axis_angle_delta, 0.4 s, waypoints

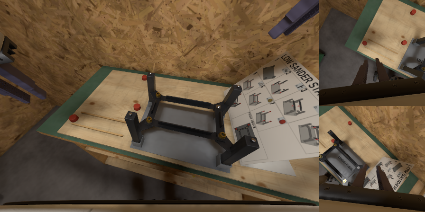R 484 -312 404, 36 9 -93, 38 -93 5, 34. L 366 338 285, 24 8 -97, 36 -93 1, 27. Base. Head 0 50. Camera 147 0 504, 64 0 -77, 0 -100 0

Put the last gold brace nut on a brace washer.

right position: 4.4 -15.2 -3.8; rotation: -0.08 -0.21 -0.98 20.7
left position: 0.0 0.0 0.0
base: 0.0 0.0 0.0
